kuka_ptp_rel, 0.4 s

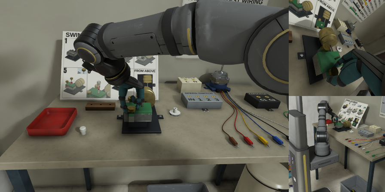R joints -59 31 -4 71 -32 92 113, 396 318 939, 0 1 -100, 58 -82 -1, 17, tips 13 19 105, 13 60 106, 5 37 62. Torso joints 428. Base. Camera -33 319 1179, 90 -8 -42, -7 -100 4

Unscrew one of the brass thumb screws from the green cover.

PTP_REL {A1 0.01, A2 0.09, A3 0.01, A4 -0.12, A5 0.01, A6 0.05, A7 -0.02}
GRIP(15.6)
SET_thumb({thumb_x -0.1, thumb_y 2.2, thumb_z 0.0})
SET_index({index_x 0.1, index_y -2.9, index_z 0.0})
